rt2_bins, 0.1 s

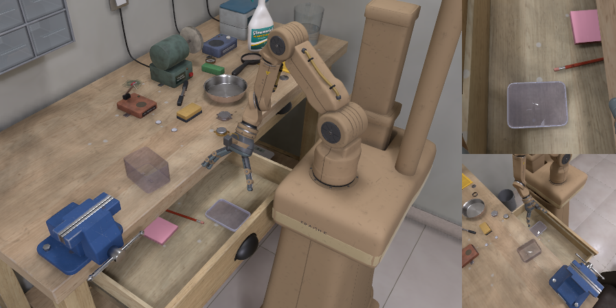R 138 -269 162, 59 -7 -80, -3 -100 7, 106, tips 0 -75 115, 10 74 116, -10 67 120. Camera 913 281 1007, -64 -44 -63, -57 82 -1

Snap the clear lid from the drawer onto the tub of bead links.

0 128 130 119 129 128 128 0 128 128 128 128 128 128 128 132 126
